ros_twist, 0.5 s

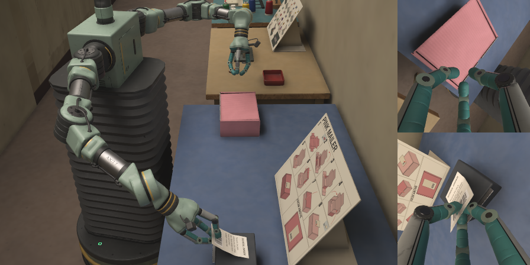R 565 -651 121, 69 12 -71, -70 -13 -70, 1, tips 0 -14 145, 4 -1 147, -7 0 147. L 487 250 186, 1 -58 -82, 2 -82 58, 19, tips 0 17 147, 15 -8 147, -15 -9 147. Base. Camera 745 -1447 980, -21 81 -54, 97 23 -4

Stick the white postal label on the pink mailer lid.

right_twist: {linear: {x: 0.016, y: 0.011, z: 0.112}, angular: {x: 0.00, y: 0.00, z: 0.00}}
right_gripper: {position: 0.005}
right_thumb: {thumb_x: 0.000, thumb_y: 0.006, thumb_z: -0.003}
right_index: {index_x: -0.007, index_y: -0.004, index_z: -0.006}
right_middle: {middle_x: 0.007, middle_y: -0.004, middle_z: -0.006}
left_twist: {linear: {x: 0.000, y: 0.000, z: 0.000}, angular: {x: 0.00, y: 0.00, z: 0.00}}
left_gripper: {position: 0.019}
left_thumb: {thumb_x: 0.000, thumb_y: 0.000, thumb_z: 0.000}
left_index: {index_x: 0.000, index_y: 0.000, index_z: 0.000}
left_middle: {middle_x: 0.000, middle_y: 0.000, middle_z: 0.000}
cmd_vel: {linear: {x: 0.000, y: 0.000}, angular: {z: 0.000}}
